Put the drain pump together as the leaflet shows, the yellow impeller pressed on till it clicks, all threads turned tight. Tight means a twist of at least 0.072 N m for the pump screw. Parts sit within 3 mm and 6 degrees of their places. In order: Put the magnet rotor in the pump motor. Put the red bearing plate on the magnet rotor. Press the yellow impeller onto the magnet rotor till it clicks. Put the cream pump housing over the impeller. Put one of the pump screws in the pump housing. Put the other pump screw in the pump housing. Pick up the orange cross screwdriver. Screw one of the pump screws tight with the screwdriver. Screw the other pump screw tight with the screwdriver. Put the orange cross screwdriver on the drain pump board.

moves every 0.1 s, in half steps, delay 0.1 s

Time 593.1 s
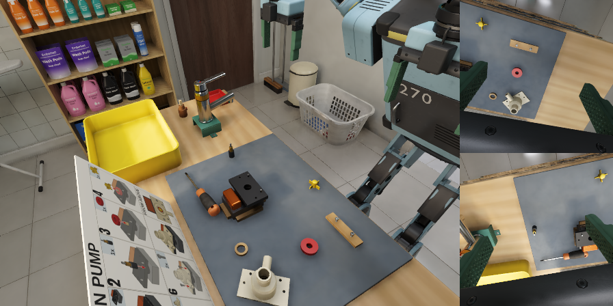C541 R526572431501600500549500413110e552521502 L572570346500600500549500413110e631530298

hold
B500499504
B501497516
B501494531
B501491545
B502489556
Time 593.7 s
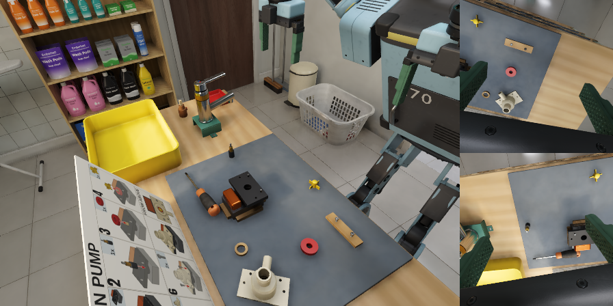C541 R524572422501600500556500417110e544521496 L577570341500600500557500417110e640530299

B503487565
B503486570
B503486570
B503486567
B503487561
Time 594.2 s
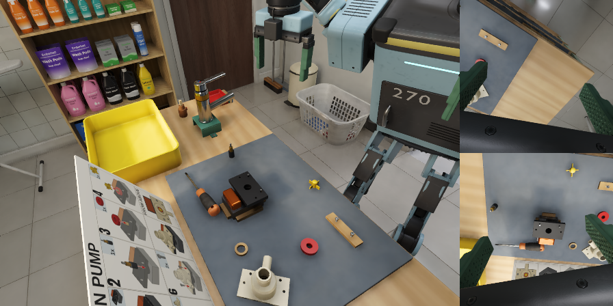C541 R522572392500600501577500436110e523521471 L596570330500600500577500437110e666530306

B502490552
B501492540
B501495527
B501498512
hold
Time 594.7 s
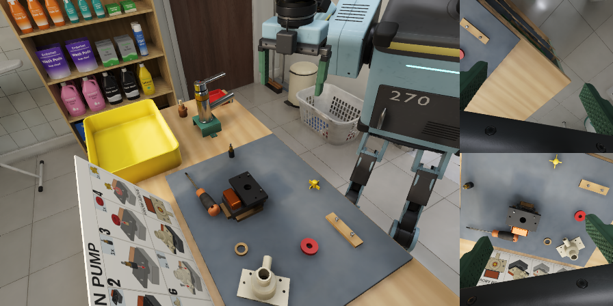C541 R524572381500600501584500445110e514520457 L604570327500600500584500446110e679530312

hold
hold
hold
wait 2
R499500501
R496498504
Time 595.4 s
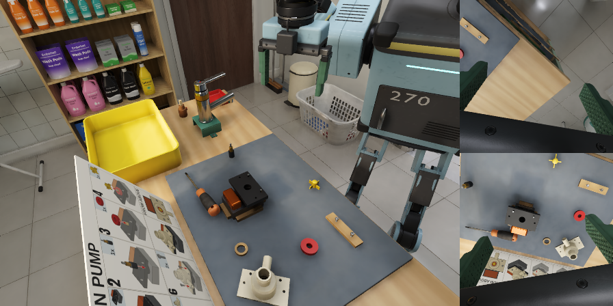C541 R524572381500600501583500445110e514521457 L604570327500600500584500445110e679530312

R493496507499502501500
R485496510500502503500
R481494514500504503500e506496516
R476492518498504504500e509494525
R473490524498504504500e507498529
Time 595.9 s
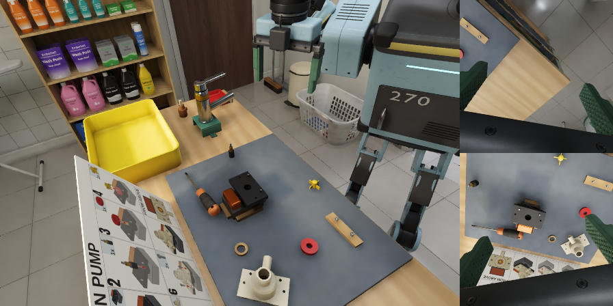C541 R520571384498600500582502443110e515520461 L604570327500600500584500445110e679530312

R470490529498506504500e505500530
R467488532498506504500e507502534
R463488536498506507500e506502537
R461490540498508507500e508506542
R461488546498508504500e510506545
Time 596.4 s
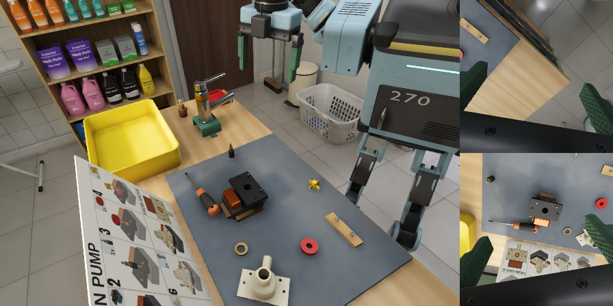C541 R510568394493600498578504438110e517521471 L604570327500600500584500445110e679530312

R460490549497506503500e509510546
R460492552497506503500e509514549
R461496556498508504500e509518549
R463500557499508501500e509522549
R464502559497506500500e507526550
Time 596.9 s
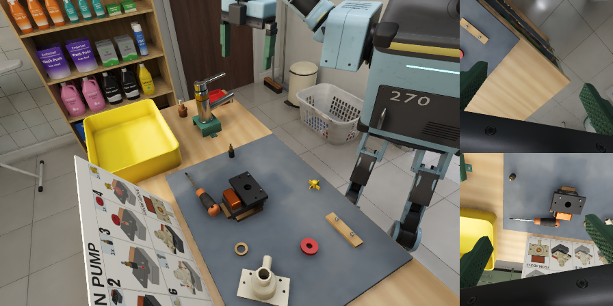C541 R499566410491600495574503432110e519526485 L604570327500600500584500445110e679530312

R466506558497504500500e506528548
R468512558497504500500e506532546
R471518555499504499500e505538544
R474520552497502497500e502540538
R479522548499500496500e501542537
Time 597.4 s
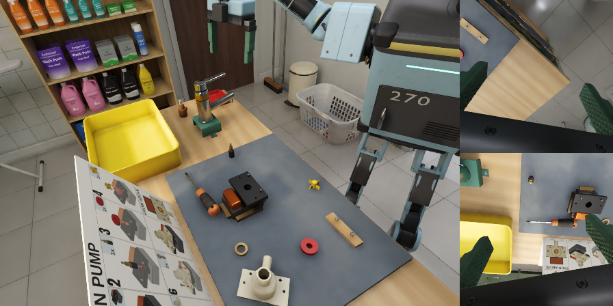C541 R491570425493599492572499431110e520536498 L604570327500600500584500445110e679530312

R483528544498498494500e500544533
R484534539498496494500e497546527
R485534532498494494500e494548524
R490536525499492496500e491550516
R492538518499490496500e489550512
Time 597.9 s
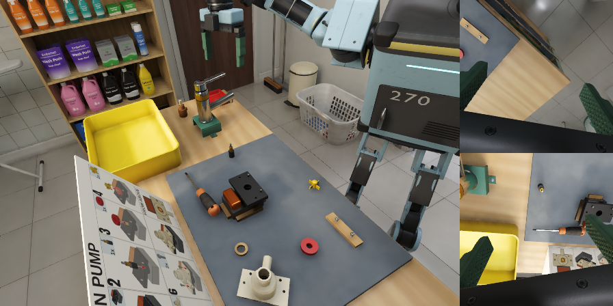C541 R487580434499599489576493435110e519550505 L604570327500600500584500445110e679530312

R492538512500488494500e488550508
R495534507500486494500e486548502
R497534500499486496500e486546499
R499532496500484497500e485542495
R500528492502484496500e482536489
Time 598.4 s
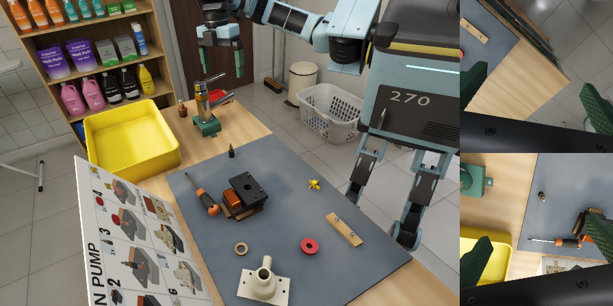C541 R486588435504599488583490445110e516562506 L604570327500600500584500445110e679530312

R499526487500484497500e482534486
R499524484501482499500e481530482
R502520482503482500500e481522479
R502516482503482503500e483518481
R502514482503482503500e483518481
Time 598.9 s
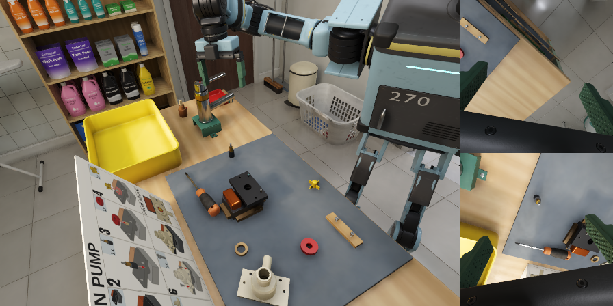C541 R487594430507599491591490460110e511570501 L604570327500600500584500445110e679530312

R501510483503484503500e484512479
R501508483504484502500e484510479
R501506483504484502500e484506479
R501502483504486504500e486504481
R502502485504488504500e487502482
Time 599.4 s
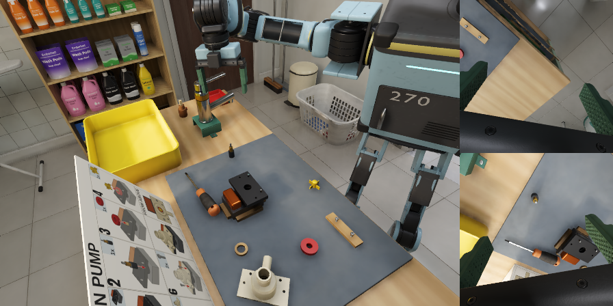C541 R487596425505600495596494474110e507572495 L604570327500600500584500445110e679530312

R501500486504488504500e492502485
R499498487503488503500e494500487
R499500490503490503500e492500488
R500498492503492503500
R500498494503494503500
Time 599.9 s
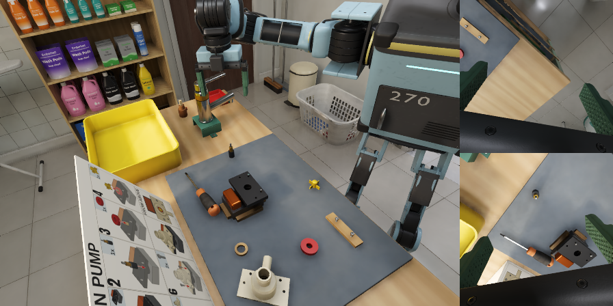C541 R487596422502600499599498484110e504572491 L604570327500600500584500445110e679530312

R499498496503496503500
R499498496503496503500
hold
R500500497
hold
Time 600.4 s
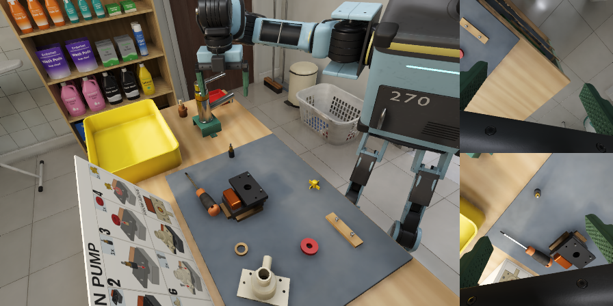C541 R487595421500600500599500486110e503572490 L604570327500600500584500445110e679530312

hold
R501540501500500500460
R501578501499500501460
R501594501499500501460
R501590499500500500460
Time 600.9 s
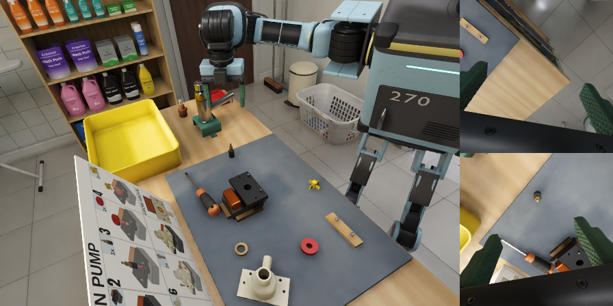C541 R487609421500600500599500486072e506573494 L604570327500600500584500445110e679530312

R501590499500500500464
R500592500
R501592501
R501584501
R501550501
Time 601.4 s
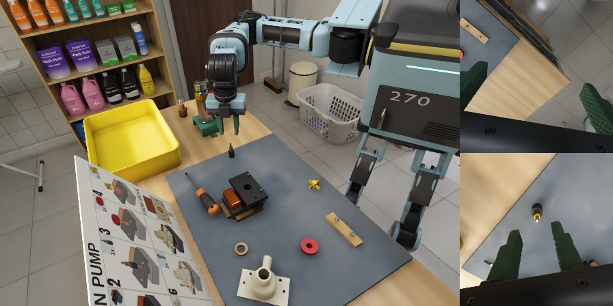C541 R488636421500600500599500486036e507574496 L604570327500600500584500445110e679530312

R501516499
hold
hold
R500504497
R500510497
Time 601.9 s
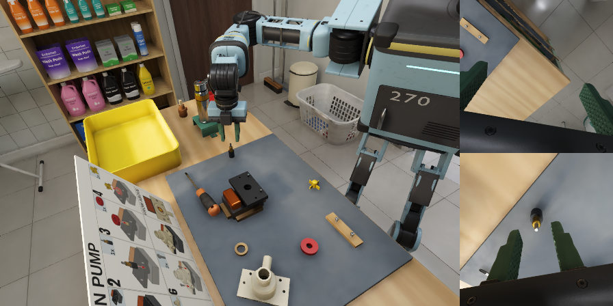C541 R488637421500600500599500486036e507574496 L604570327500600500584500445110e679530312

R500520497
R500530500
R500536500
R500534500
R500520500
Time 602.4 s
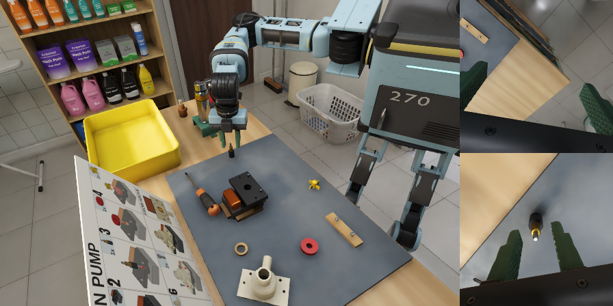C541 R488645421500600500599500486036e506575495 L604570327500600500584500445110e679530312

hold
R500500500
R500500500500498500464
hold
hold
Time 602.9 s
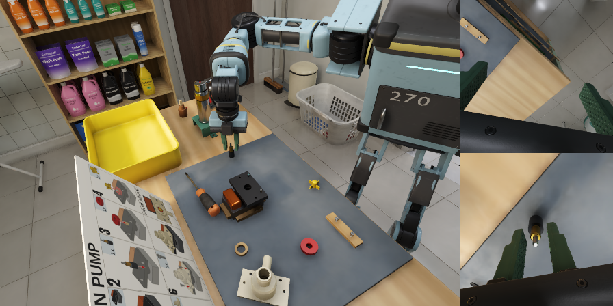C541 R488645421500600500599500487012e506575495 L604570327500600500584500445110e679530312

hold
hold
hold
R500478500
R502456496
R509438471500502500500
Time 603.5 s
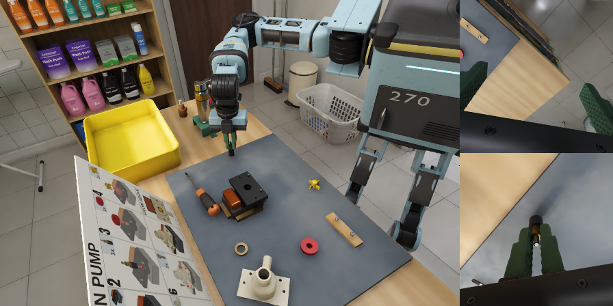C541 R488639420500600499599500487011e506574495 L604570327500600500584500445110e679530312

R513430443500504500500
R517432426500506500500
R519442422
R521462415500504500500e467506417
R521480406500504500500
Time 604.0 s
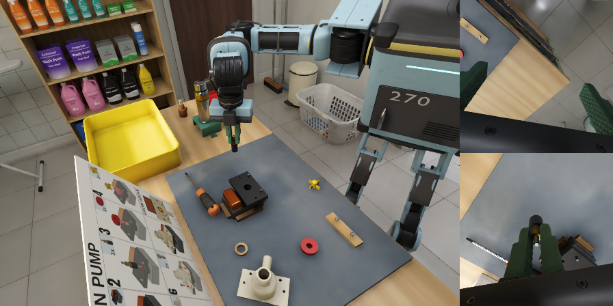C541 R493624398500600500598500483011e498577478 L604570327500600500584500445110e679530312

R521494401500504500500
R524506398500504500500
R524514401500506500500
R522516408
R515512444497502500500
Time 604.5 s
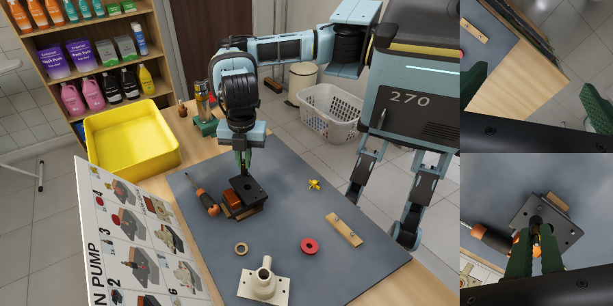C541 R499626374500600501598500479011e494581450 L604570327500600500584500445110e679530312

R505504482
hold
hold
hold
hold
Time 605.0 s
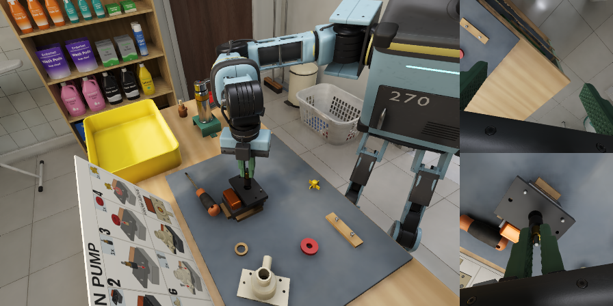C541 R499626372500600499598500479011e494581449 L604570327500600500584500445110e679531312

R499510501
R497520503
R499524501
R500526500
R500534500
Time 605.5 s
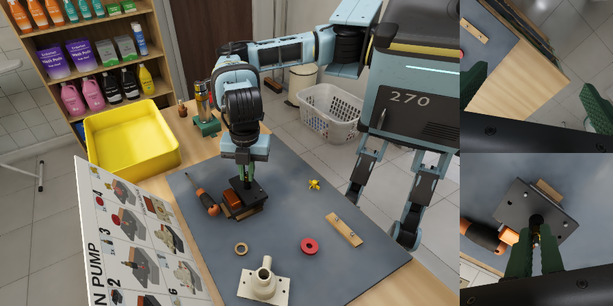C541 R499632372500600499598500479011e494583449 L604570327500600500584500445110e679531312

R500538500
R500530500e500502500
R499518499
hold
R500504500
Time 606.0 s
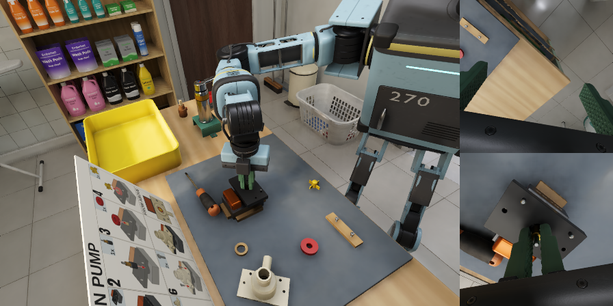C541 R499638372500600499598500479011e494584449 L604570327500600500584500445110e679531312

hold
hold
R500504500501500501515
hold
R500502500500500500500
hold
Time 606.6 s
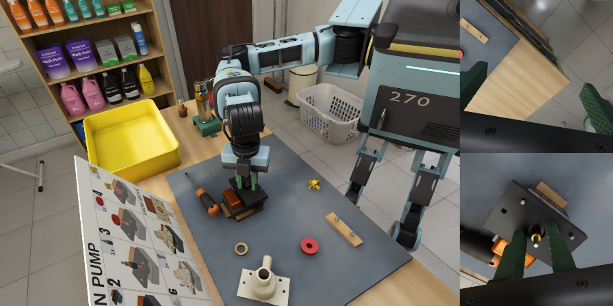C541 R499638372500600500598500479026e494584449 L604570327500600500584500445110e679531312

hold
hold
R500462500
R506432495500502500536
R532448466500512500500
R559484437501522499500
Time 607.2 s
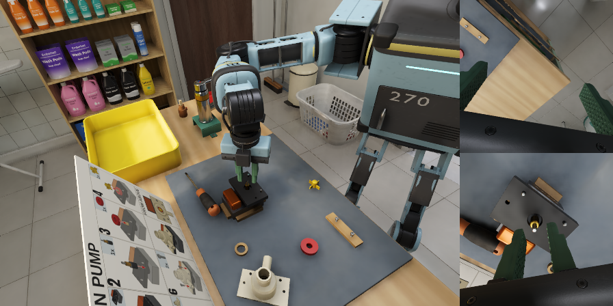C541 R504629367500600500596500472026e494582446 L604569327500600500584500445110e679531312

R571500421501526499500
R570502422500526500500e518502415
R570506425499528501500e522500416
R567512427497528500500
R562534434499526499500
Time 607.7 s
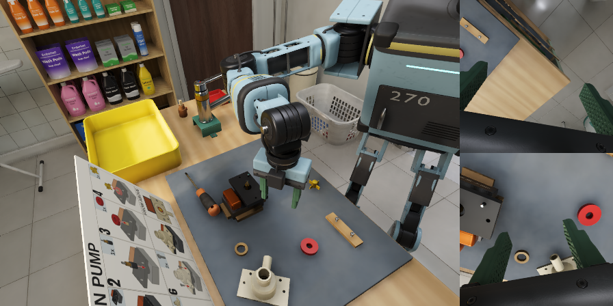C541 R522631346500600499586500448062e499584422 L604570327500600500584500445110e679531312

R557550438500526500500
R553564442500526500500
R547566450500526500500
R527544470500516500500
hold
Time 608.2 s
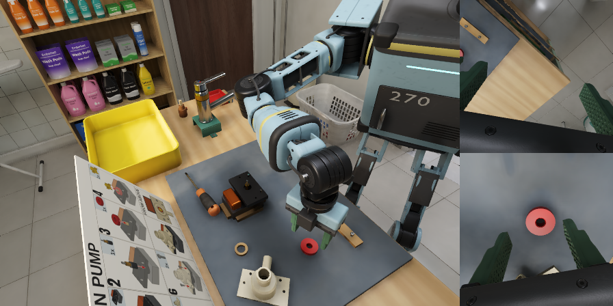C541 R534645334500600501574501432062e508592407 L604570327500600500584500445110e679531312

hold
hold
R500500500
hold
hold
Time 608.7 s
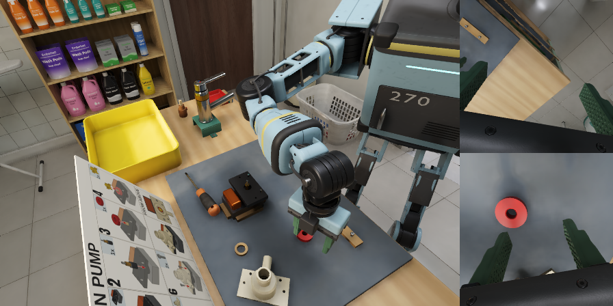C541 R534645334500600500574500433062e508592407 L604570327500600500584500445110e679530312

hold
hold
R494504538e480496534
R490506576
R486506590
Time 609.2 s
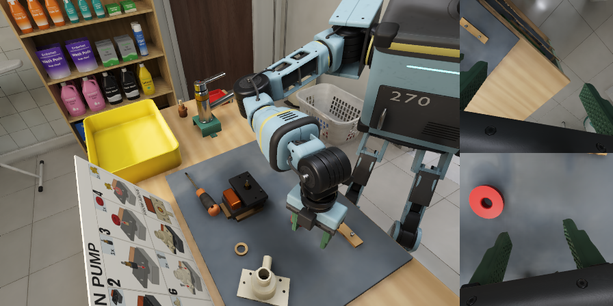C541 R532645342499600500574500433062e504591414 L604570327500600500584500445110e679530312

R488508586
R493504552
hold
hold
hold
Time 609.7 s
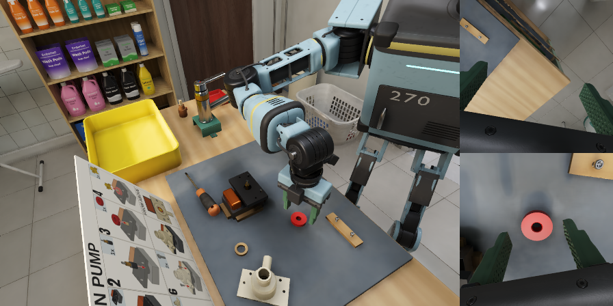C541 R531646354500600500574500433062e500592425 L604570327500600500584500445110e679530312

R500508500
R500518500
R500526500
R499528499
R500520500
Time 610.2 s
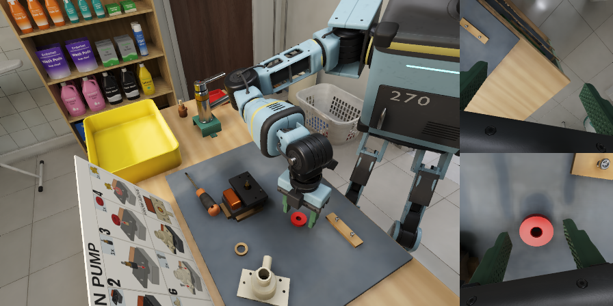C541 R531651354500600500574500433062e500594425 L604570327500600500584500445110e679530312

hold
hold
R500500500500500500460
R500500500500500500460
R500500500500500500460
R500500500500500500460
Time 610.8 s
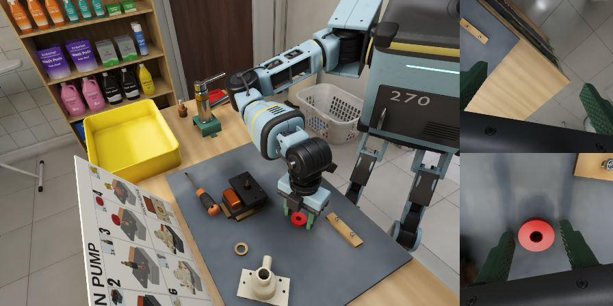C541 R531652354500600500574500433040e500595425 L604570327500600500584500445110e679530312

R500500500500500500490
R500500500500500500490
R500500500500500500490
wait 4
R500478500
R496452501
R481422509500502500500e487458512
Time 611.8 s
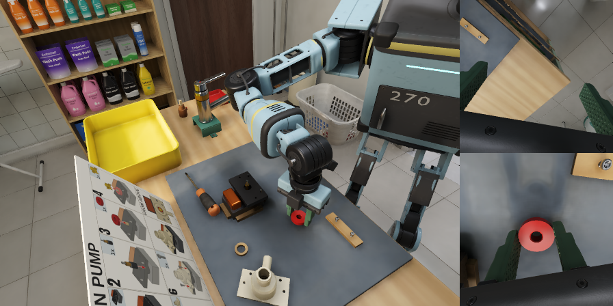C541 R530647354500600500574500433039e500593425 L604570327500600500584500445110e679530312

R465402521500504500500e481448527
R455398527500506500500e482452534
R447410534500506500500e485458540
R431444543501506499500
R412478552500506500500
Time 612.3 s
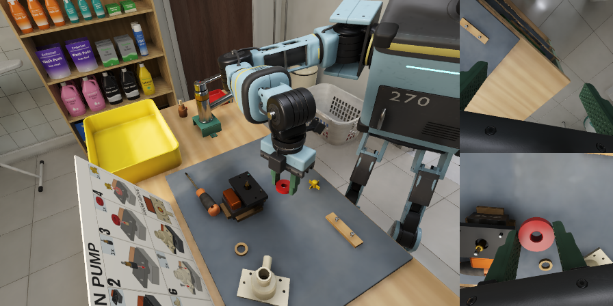C541 R517624362500600500570500429039e495581436 L604569327500600500584500445110e679530312

R405516555500506500500
R412536552
R446530532501502501500
R482510510
hold
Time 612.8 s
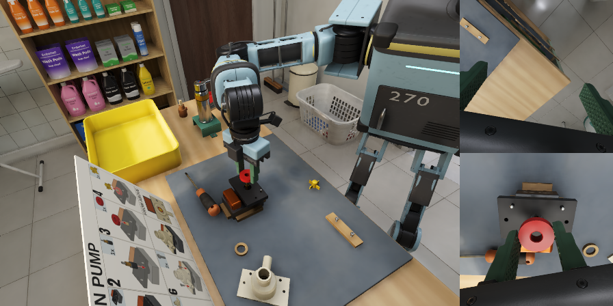C541 R499629372500600500568500427039e494582449 L604570327500600500584500445110e679531312

hold
R499504499
R497508497
R500516497
R501524499
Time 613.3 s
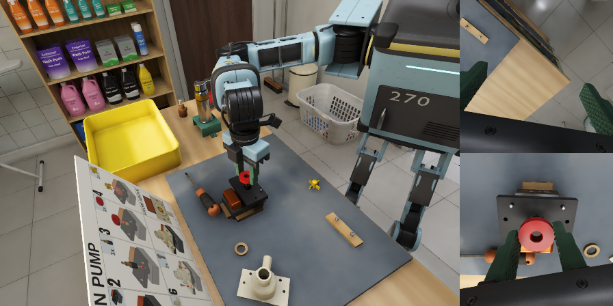C541 R499630372500600500568500427039e494583449 L604570327500600500584500445110e679531312

R500532500
R500536500e501508501
R500530500e500502503
R500520500
hold
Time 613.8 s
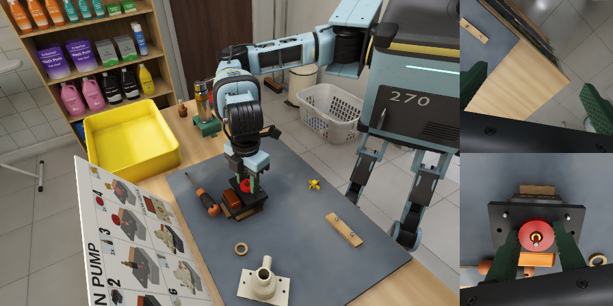C541 R499638372499600500568500427039e494585449 L604570327500600500584500445110e679531312

R500504500
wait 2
R500504500500500500513
hold
R500504500
hold
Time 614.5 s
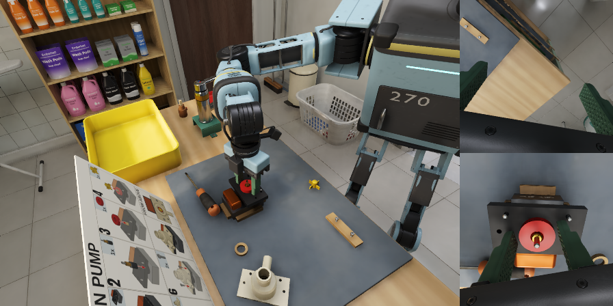C541 R499638372499600500568500427052e494585449 L604570327500600500584500445110e679531312

hold
hold
R500466500
R507434502500502500484
R543440510500504500500
R584468519500506500500
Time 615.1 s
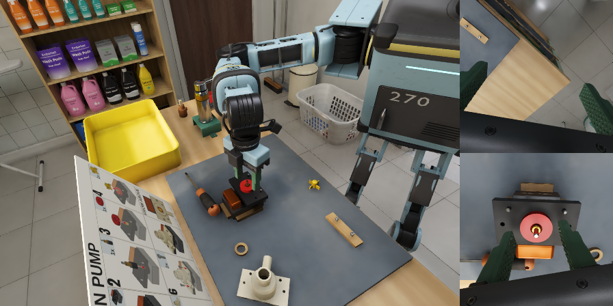C541 R501630372499600500567500426037e494582449 L604570327500600500584500445110e679531312

R603484523500506500500
R605492524501506499500
R602504524501506499500e501500486
R597516521501508499500e501504480
R590538519499508499500
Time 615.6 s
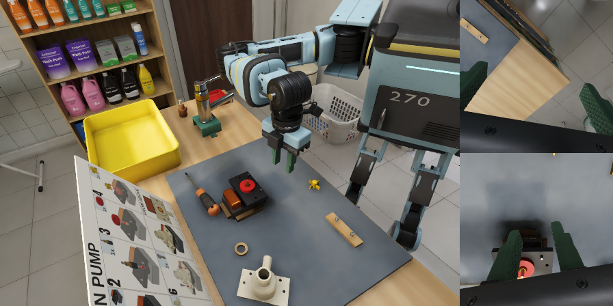C541 R528627379499600500563501422036e494582447 L604569327500600500584500445110e679530312

R580560517499506499500
R571572517501506499500
R564572515501506499500
R539546508
R513514502
